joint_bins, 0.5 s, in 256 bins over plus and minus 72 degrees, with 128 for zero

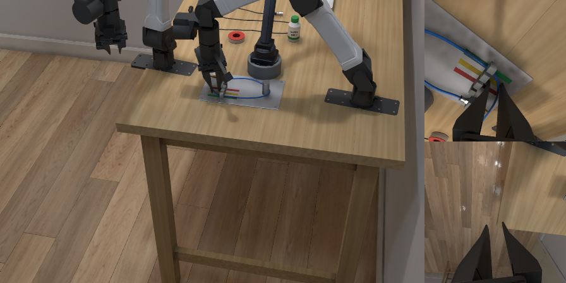R joints -8 -11 106 83 89 -35, 247 -350 958, 4 1 -100, -45 89 -1, 24. L joints 80 37 78 64 82 -67, 148 -102 816, -13 -3 -99, 54 -84 -5, 18. Camera 1409 378 1809, -70 -27 -66, -34 94 -3

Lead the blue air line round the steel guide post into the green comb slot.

128 128 128 128 128 128 81 127 120 111 151 131 129 101
